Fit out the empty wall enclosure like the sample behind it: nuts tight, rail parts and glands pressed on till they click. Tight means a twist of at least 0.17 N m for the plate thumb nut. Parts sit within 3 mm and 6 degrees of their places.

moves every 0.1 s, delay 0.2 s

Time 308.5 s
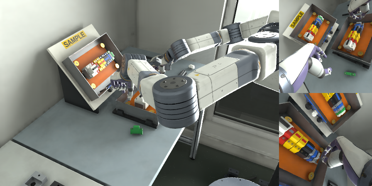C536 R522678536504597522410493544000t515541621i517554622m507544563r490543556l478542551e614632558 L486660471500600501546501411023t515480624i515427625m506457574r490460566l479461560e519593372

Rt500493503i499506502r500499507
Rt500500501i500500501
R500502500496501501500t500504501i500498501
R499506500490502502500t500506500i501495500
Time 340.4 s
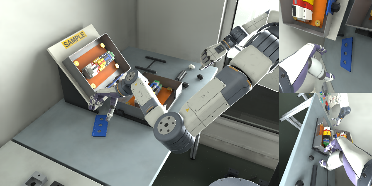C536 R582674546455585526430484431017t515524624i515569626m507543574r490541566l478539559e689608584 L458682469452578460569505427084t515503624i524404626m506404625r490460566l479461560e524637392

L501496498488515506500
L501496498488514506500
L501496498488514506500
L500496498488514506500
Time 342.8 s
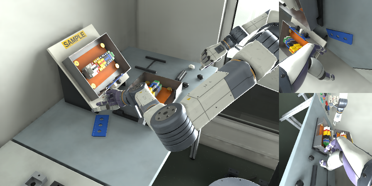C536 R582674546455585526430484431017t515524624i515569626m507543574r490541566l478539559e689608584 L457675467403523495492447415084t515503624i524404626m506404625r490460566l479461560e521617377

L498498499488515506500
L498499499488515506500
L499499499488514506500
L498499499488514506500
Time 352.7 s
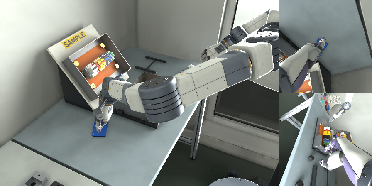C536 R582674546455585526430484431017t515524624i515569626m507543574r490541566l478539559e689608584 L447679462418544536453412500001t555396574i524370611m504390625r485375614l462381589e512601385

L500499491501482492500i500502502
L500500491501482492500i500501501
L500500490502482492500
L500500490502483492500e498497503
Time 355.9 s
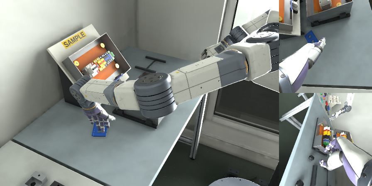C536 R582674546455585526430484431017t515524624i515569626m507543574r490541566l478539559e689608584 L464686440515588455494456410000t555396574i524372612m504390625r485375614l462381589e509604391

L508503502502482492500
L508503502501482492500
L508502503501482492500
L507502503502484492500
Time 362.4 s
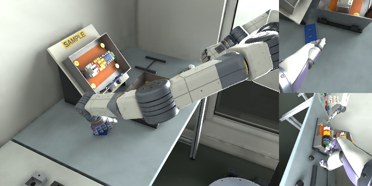C536 R582674546455585526430484431017t515524624i515569626m507543574r490541566l478539559e689607584 L474698445544585469522457412030t555396574i526358599m503344599r481355597l462381589e510609392

Lm505505506r498500499
L501502500498499499500m502504505r500499498
L502501500498497499500m498502503r502499498
L503501499498496500500m494502503r503501501
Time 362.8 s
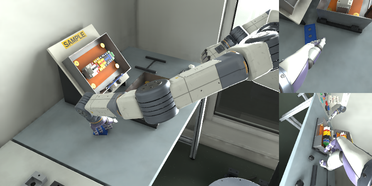C536 R582674546455585526430484431017t515524624i515569626m507543574r490541566l478539559e689607584 L474698445544584469522457413029t555396574i526358599m508347602r480354596l462381589e510609392

L503501499m494502502r504502503
L503501498m494501500r501502503
L503501497499500499500m494498497r499501501
Lm494499498r498500500
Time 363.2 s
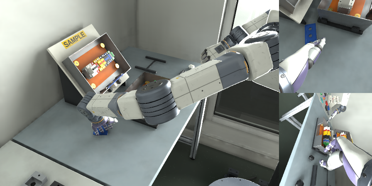C536 R582674546455585526430484431017t515524624i515569626m507543574r490541566l478539559e689607584 L475697445544585470525456414029t555396574i526358599m505347602r484355598l462381589e511608390

L501501499m495501501r498500500
Lm497503504r498500501
Lm499503504r498501501
Lm502504505
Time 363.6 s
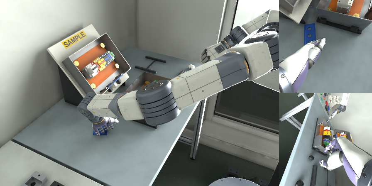C536 R582674546455585526430484431017t515524624i515569626m507543574r490541566l478539559e689607584 L476697445545584470525456414030t555396574i526358599m502345599r482355597l462381589e511608390

L500500499m504505506r499499498
L500497499m506506506r499500499
L501495501498498501500m505504504r501500500
L501496505496494506500m501500500
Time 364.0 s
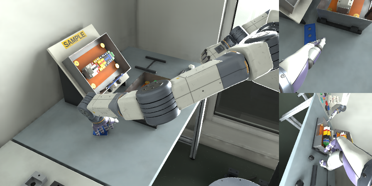C536 R582674546455585526430484431017t515524624i515569626m507543574r490541566l478539559e689607584 L476697444545584470525456414028t555396574i526358599m506349605r481355597l462381589e511608389

L501498508494491509500m497497497
L501499510494490511500m496497496
L501499510494489511500
L501499510495489511500
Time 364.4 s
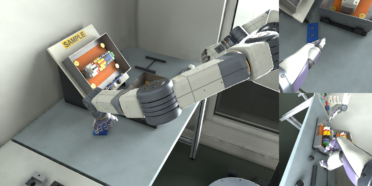C536 R582674546455585526430484431017t515524624i515569626m507543574r490541566l478539559e689607584 L476696446540586468537453420028t555396574i526358599m506349604r482355597l462381589e511605388

L502500509495489511500m500499500
L502500510495489511500m500500501
L501500509495491509500m500500501
L501500506497495505500m500500499
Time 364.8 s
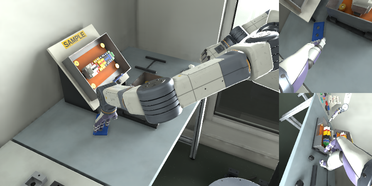C536 R582674546455585526430484431017t515524624i515569626m507543574r490541566l478539559e689607584 L476696451530590467557456431029t555396574i526358599m504346602r482355597l462381589e512603386

L500500502
Lm500498497
Lm500497497
hold
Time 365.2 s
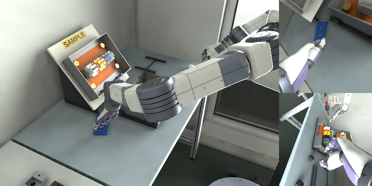C536 R582674546455585526430484431017t515524624i515569626m507543574r490541566l478539559e689607584 L476696453527590466564457436028t555396574i526358599m504349605r482355597l462381589e511603387

Li501499498m500498497l500499499
Li499506506m500498497
Li498506506m500500499
Li498506506m500501502
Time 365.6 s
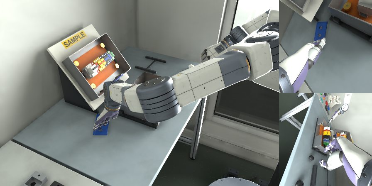C536 R582674546455585526430484431017t515524624i515569626m507543574r490541566l478539559e689607584 L476696452527590466564457436029t555396574i526359600m504346601r482355597l462380589e511603387

Li499506505
Li499506505
Li499506504m500498498
Li499505504
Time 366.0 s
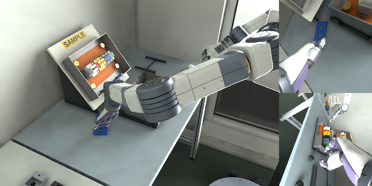C536 R582674546455585526430484431017t515524624i515569626m507543574r490541566l478539559e689607584 L476696452527590466564457436024t555396574i524369610m504346602r482355597l462380588e511603387

Li500504503m500498497
Li500503502m500498497
Li500505503
Li500505503
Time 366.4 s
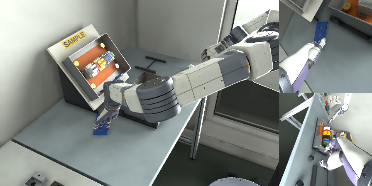C536 R582674546455585526430484431017t515524624i515569626m507543574r490541566l478539559e689607584 L476696452527590466564457436020t555396574i523376615m504346601r482355597l462380588e511603387

hold
hold
L499501498500502499500
L498503496501505498500
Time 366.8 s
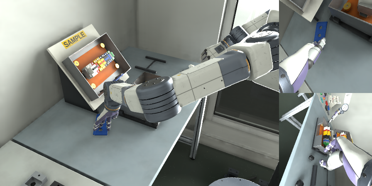C536 R582674546455585526430484431017t515524624i515569626m507543574r490541566l478539559e689607584 L476696452527590466564457436018t555396574i523381618m504346601r482355597l462380588e511603387

L499504496501505497500
L499505498500503498500
L500505500
L500505500
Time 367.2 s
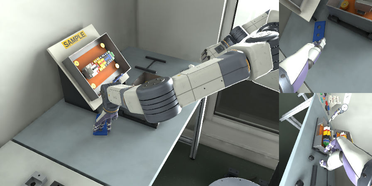C536 R582674546455585526430484431017t515524624i515569626m507543574r490541566l478539559e689607584 L476697451528590465559455432018t555397574i523381618m504346601r482355597l462380588e511604388

hold
L500502500
hold
hold
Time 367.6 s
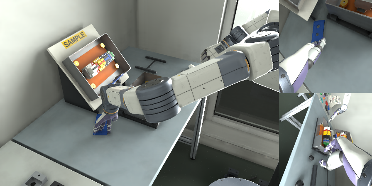C536 R582674546455585526430484431017t515524624i515569626m507543574r490541566l478539559e689607584 L476699451528589465559455432018t555397574i523381618m504346601r482355597l462380588e511605388

L500500498500502500500
L500500497500505500500
L499500497500506501500
L499500497500505501500
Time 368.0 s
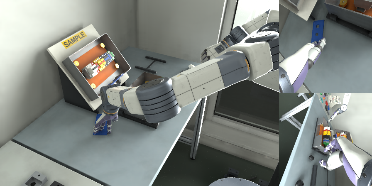C536 R582674546455585526430484431017t515524624i515569626m507543574r490541566l478539559e689607584 L476699451527589464557455431018t555397574i523381618m504346601r482355597l462380588e511605388

L499500497500505501500
L499500497500505500500
L499500496500506500500
L499500496500506501500
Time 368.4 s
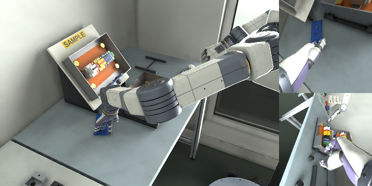C536 R582674546455585526430484431017t515524624i515569626m507543574r490541566l478539559e689607584 L475699449523590462552456427018t555397574i523381618m504345601r482355597l462380588e511604387

L499500497500505501500
L499500497500505500500
L499500498500503500500
hold
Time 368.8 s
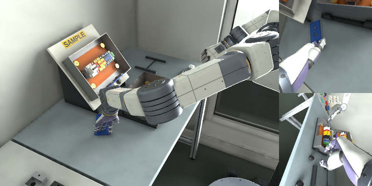C536 R582674546455585526430484431017t515524624i515569626m507543574r490541566l478539559e689607584 L475699448519590461546456422018t555397574i523381618m504345601r482355597l462380588e512604386

Li499500500
hold
Lt504503501i500495497
Lt502502500i501496498
Lt502502500m501498497
Lt518509500i501497498
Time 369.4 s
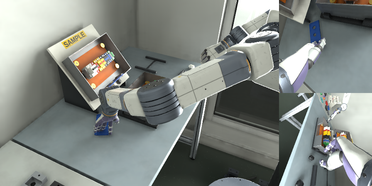C536 R582674546455585526430484431017t515524624i515569626m507543574r490541566l478539559e689607584 L474699448518590460545457422019t556397575i523381618m504345601r482355597l462380588e512604386

hold
Lt517510499i500497498
Lt514510498m502497497
Li499497498
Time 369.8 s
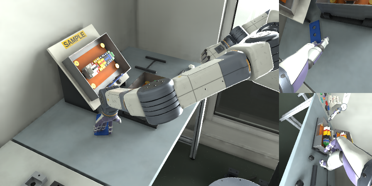C536 R582674546455585526430484431017t515524624i515569626m507543574r490541566l478539559e689607584 L474699448518590460545457422028t572405575i524378616m504345601r482355597l462380588e512604386

Lt507506499i499497498m501498497
Lt508507499i500497498m499502502
Lt510510498i500499500m499503504
Lt510510497m499503504
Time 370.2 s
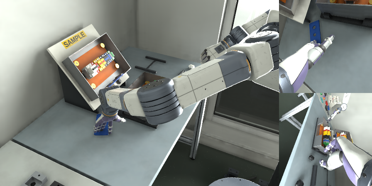C536 R582674546455585526430484431017t515524624i515569626m507543574r490541566l478539559e689607584 L474699447518590460545457422041t586415573i524375615m506343597r482355597l462380588e512604386

Lt508508497i500502502m499505506
Lt508509497m499504505
Lt508510497m499504504
L500502499t508510497i500498499m500502502
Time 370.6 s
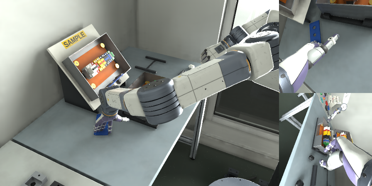C536 R582674546455585526430484431017t515524624i515569626m507543574r490541566l478539559e689607584 L474699448518590461545457422051t598427570i524376615m504346602r482355597l462380588e512604386

Lt507511496m500500499
Lt507510496m502499499
L500502499t505508497i500497498m503499498
Lt504507497m503499499
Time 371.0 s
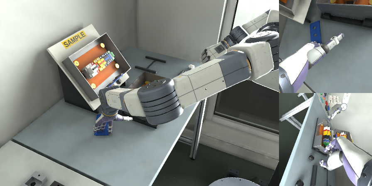C536 R582674546455585526430484431017t515524624i515569626m507543574r490541566l478539559e689607584 L474699447518590461545457422061t606438566i524377615m503347603r482355597l462380588e512604386

Lt505511496i500498498
L500500500t505512496i500498498m501502503
L500497501t505513495i500497498m500502503
L502496502500497500500t505513494i500497498m499503503
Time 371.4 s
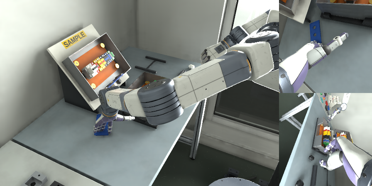C536 R582674546455585526430484431017t515524624i515569626m507543574r490541566l478539559e689607584 L474699447518590461545457422074t613449562i524374614m506346601r482355597l462380588e512604386

L504498505500491500500t504514494i500499499m498502502
L506500507500487500500t504513494i500503502m499499499
L507501509501486499500t503513494i499504503
L507500509501486500500t502513494
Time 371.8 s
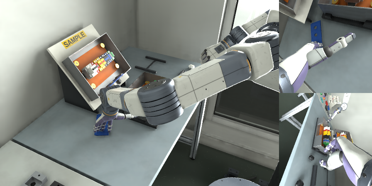C536 R582674546455585526430484431017t515524624i515569626m507543574r490541566l478539559e689607584 L476698449521590463552457426092t620468554i524374613m504349604r482355597l462380588e512604386

L507500509501486500500t501512495m500500499
L506500506500489500500t501510495i500499500
Li500499499
Li501500500
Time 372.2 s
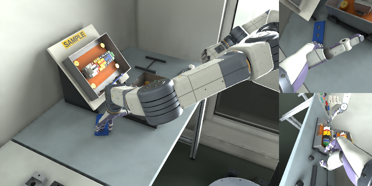C536 R582674546455585526430484431017t515524624i515569626m507543574r490541566l478539559e689607584 L478698452528591468564458436096t622482548i523378616m504347603r482355597l462380588e512604386

Li500501500m500500501
Li500501500
Li499503502m500499500
hold
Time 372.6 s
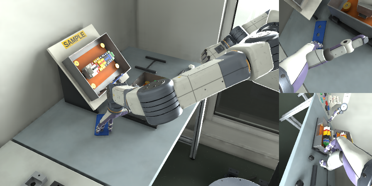C536 R582674546455585526430484431017t515524624i515569626m507543574r490541566l478539559e689607584 L479698453529590469567458439096t622488544i523378616m504347602r482355597l462380588e512605386

Li500503502
Li500501500m500498497
hold
Li500499500
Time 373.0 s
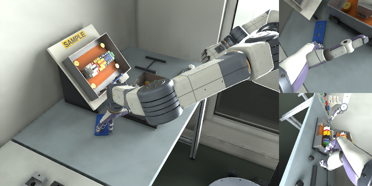C536 R582674546455585526430484431017t515524624i515569626m507543574r490541566l478539559e689607584 L479698453529590469567458439096t622488544i523381618m504346601r482355597l462380588e512605386

Li500502501
Li500501501
Li500499500
hold
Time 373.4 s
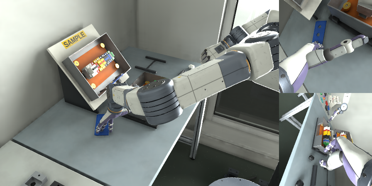C536 R582674546455585526430484431017t515524624i515569626m507543574r490541566l478539559e689607584 L479698453529590469567458439096t622488544i523382618m504346602r482355597l462380588e512605386

hold
L499501499500501500500i500498499
L498501498500504501500i500498499
L498501496499506501500
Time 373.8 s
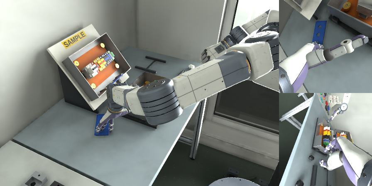C536 R582674546455585526430484431017t515524624i515569626m507543574r490541566l478539559e689607584 L479698453529591469567458439096t622488544i523381618m504346602r482355597l462380588e512605386

L498501495499507501500
L498502497499505501500
L499503499
L500503500
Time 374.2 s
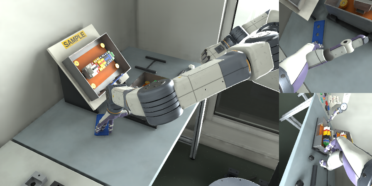C536 R582674546455585526430484431017t515524624i515569626m507543574r490541566l478539559e689607584 L478699451525591466562458434096t622488544i523379617m504346602r482355597l462380588e512604386

L500504500i501499499
L500500500i501497498
hold
hold
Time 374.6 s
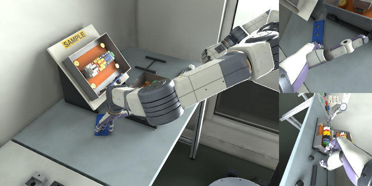C536 R582674546455585526430484431017t515524624i515569626m507543574r490541566l478539559e689607584 L478699451524591466562458433096t622488544i523380618m504346602r482355597l462380588e512605386

hold
Li501497498
hold
Li500499500
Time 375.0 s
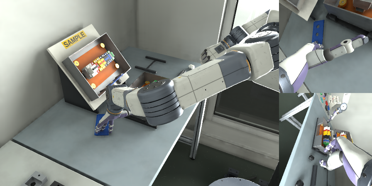C536 R582674546455585526430484431017t515524624i515569626m507543574r490541566l478539559e689607584 L478699451525591466562458434096t622488544i523379617m504346602r482355597l462380588e512605386

Li499500500
Li499501501
Li498505503
Li499504502
Li499500500
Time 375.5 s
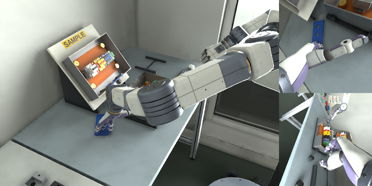C536 R582674546455585526430484431017t515524624i515569626m507543574r490541566l478539559e689607584 L478699451525591466562458434096t622488544i523380617m504346602r482355597l462380588e512605386

Li501497498
Li501497498
Li501498499
hold
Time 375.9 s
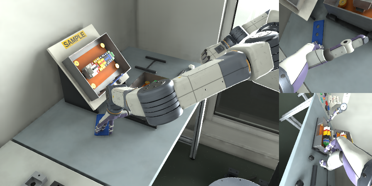C536 R582674546455585526430484431017t515524624i515569626m507543574r490541566l478539559e689607584 L478699451525591465562458434096t622488544i522383619m504346602r482355597l462380588e512605386

hold
Li500499500
hold
hold
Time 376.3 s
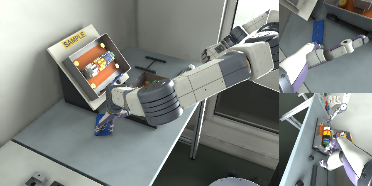C536 R582674546455585526430484431017t515524624i515569626m507543574r490541566l478539559e689607584 L478699451525591465562458434096t622488544i523381618m504346602r482355597l462380588e512605386

hold
L500499502500498499500
L501498504499497499500
L501500503499497499500
L500502501
hold
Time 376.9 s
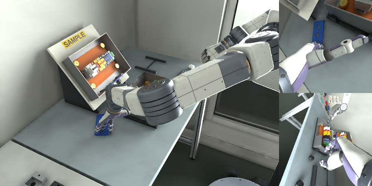C536 R582674546455585526430484431017t515524624i515569626m507543574r490541566l478539559e689607584 L478699452526590466563457435096t622488544i523381618m504346602r482355597l462380588e512605387

L500501500
hold
hold
L499500499500503500500
L498500497500506500500
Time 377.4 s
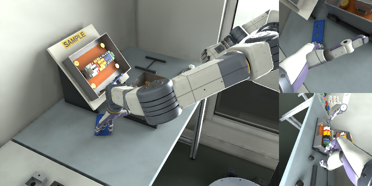C536 R582674546455585526430484431017t515524624i515569626m507543574r490541566l478539559e689607584 L478699452527590466564456436096t622488544i523381618m504346601r482355597l462380588e512605387

L497500495500507499500
L497500495500506499500
L496500496500506499500
L496500496500507499500m500497497
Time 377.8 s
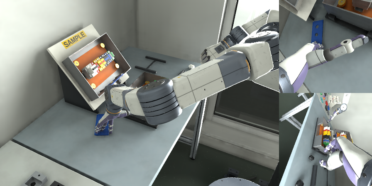C536 R582674546455585526430484431017t515524624i515569626m507543574r490541566l478539559e689607584 L477699451525590464559456432096t622488544i523381618m504346601r482355597l462380588e512605387

L496500497499507499500
L496500497499506500500m500498497
L496500497500506499500i500501501
L496500496500507499500i500503502m501502502
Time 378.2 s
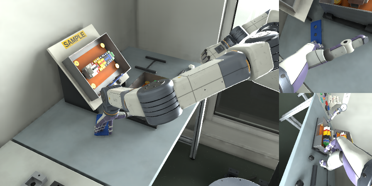C536 R582674546455585526430484431017t515524624i515569626m507543574r490541566l478539559e689607584 L476699449523589461551455427096t622488544i523381618m504344599r482355597l462380588e512605387

L496500496500507499500m501503504
L497500497499506500500i500501501m500504504
L498500498499503500500i500499499m500506507
Li500497499
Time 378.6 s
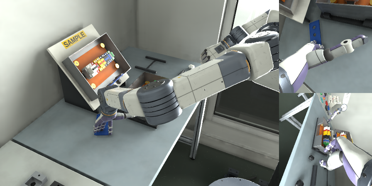C536 R582674546455585526430484431017t515524624i515569626m507543574r490541566l478539559e689607584 L474699448520589459544455422096t622488544i523383619m504344599r482355597l462380588e512605387

hold
Lm501504504
Li499495497m502503503
L500499500i498496498m503502502
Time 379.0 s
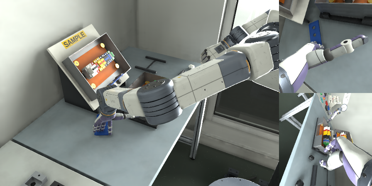C536 R582674546455585526430484431017t515524624i515569626m507543574r490541566l478539559e689607584 L473699447518589459542455421096t622488544i523383619m503348603r482355597l462380588e512605387

L501498500i497498499m504500501
L503499504500494500500i496500500m505500501
L507500507501488501500m505500500
L509501509501485501500i498501500m504498497
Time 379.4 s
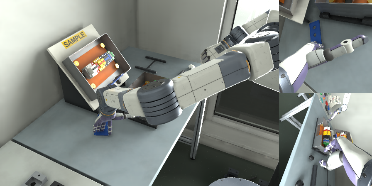C536 R582674546455585526430484431017t515524624i515569626m507543574r490541566l478539559e689607584 L474698447518589458542455421096t622488544i523380618m504347603r482355597l462380588e512605387

L509501509500484501500i501499500m501498497
L509501509500484501500i504499500m497497497
L508502508501486501500i505499500m496497497
L505503505501491501500i505500500
